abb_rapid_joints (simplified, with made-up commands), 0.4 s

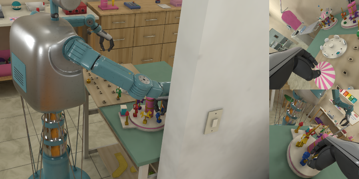R joints 56 48 -60 54 108 -83 -105, 466 -364 101, 1 2 -100, -16 99 1, 23, tips 15 28 124, 21 65 126, 3 66 126. L joints 54 56 -51 99 70 -58 -1, 527 271 219, 4 0 -100, -81 58 -3, 18, tips 15 -30 124, 21 -63 125, 4 -63 125. Torso joints 392. Base. Camera -609 -1416 1084, 56 67 -50, 79 -61 7
T_ROB_R: MoveAbsJ [56.4,48.4,-60.0,54.3,108.0,-83.3,-104.7], v10, fine, tool0;
T_ROB_R: g_MoveTo 22.7;
T_ROB_R: Set_thumb [14.8,27.9,124.4];
T_ROB_R: Set_index [21.2,65.3,125.5];
T_ROB_R: Set_middle [3.5,65.8,125.8];
T_ROB_L: MoveAbsJ [54.1,56.4,-51.2,99.5,69.7,-58.2,-1.4], v10, fine, tool0;
T_ROB_L: g_MoveTo 17.6;
T_ROB_L: Set_thumb [15.5,-30.3,123.8];
T_ROB_L: Set_index [20.6,-63.1,125.2];
T_ROB_L: Set_middle [3.7,-62.9,124.8];
Set_torso [391.5];
Set_base [0.0,0.0,0.0];

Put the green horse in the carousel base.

T_ROB_R: MoveAbsJ [63.5,55.4,-59.4,67.4,110.6,-89.1,-93.8], v300, fine, tool0;
T_ROB_R: g_MoveTo 22.1;
T_ROB_R: Set_thumb [14.8,28.0,124.4];
T_ROB_R: Set_index [21.2,65.4,125.5];
T_ROB_R: Set_middle [3.5,65.9,125.7];
T_ROB_L: MoveAbsJ [54.1,56.3,-51.2,99.4,69.7,-58.1,-1.5], v10, fine, tool0;
T_ROB_L: g_MoveTo 18.3;
T_ROB_L: Set_thumb [15.4,-29.9,124.0];
